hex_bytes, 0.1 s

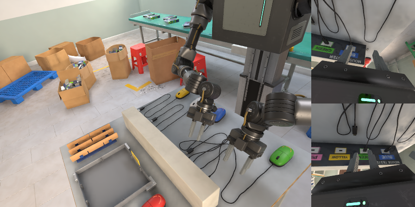R 88 605 558, -38 82 -42, 80 6 -60, 27. L 204 603 402, -40 88 -26, 55 0 -83, 60. Camera 1502, -8 59 81, 99 14 0

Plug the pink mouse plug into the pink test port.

8817DE8288568428D7C0680080080080080080073E
